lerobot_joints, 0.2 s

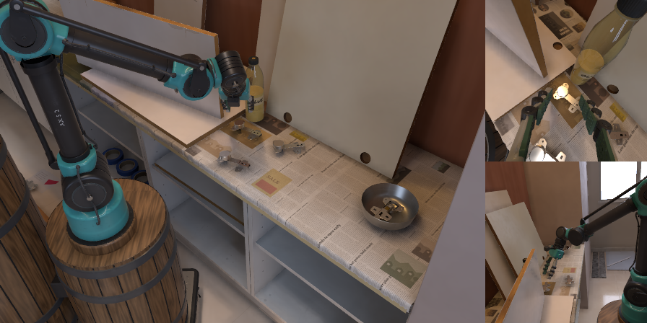R joints -20 -2 122 30 76 -68, 619 244 113, 5 55 -84, 100 -10 0, 56. Camera 658 -959 948, -2 75 -66, 100 0 -4
{"j1.pos": -20.2, "j2.pos": -2.0, "j3.pos": 121.7, "j4.pos": 30.5, "j5.pos": 76.1, "j6.pos": -68.1, "grip.pos": 48}

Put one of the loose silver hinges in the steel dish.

{"j1.pos": -20.5, "j2.pos": -1.7, "j3.pos": 122.6, "j4.pos": 30.3, "j5.pos": 75.7, "j6.pos": -67.4, "grip.pos": 48}
